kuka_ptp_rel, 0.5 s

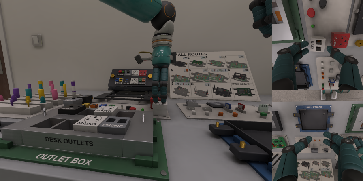R joints 127 85 -65 117 118 -104 -24, 414 -231 216, 0 0 -100, 0 100 0, 30, tips 0 -24 146, 12 23 147, -12 23 147. L joints 138 33 -103 77 -62 74 56, 540 -29 61, -1 0 -100, 99 -16 -1, 49, tips 0 34 145, 12 -32 146, -12 -32 146. Torso joints 359. Base. Camera 184 10 134, 98 11 -16, 11 -99 0

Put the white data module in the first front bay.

R: GRIP(30.8)
L: PTP_REL {A1 -1.57, A2 -0.52, A3 -0.58, A4 0.34, A5 -1.25, A6 -1.68, A7 -0.01}
L: GRIP(49.0)
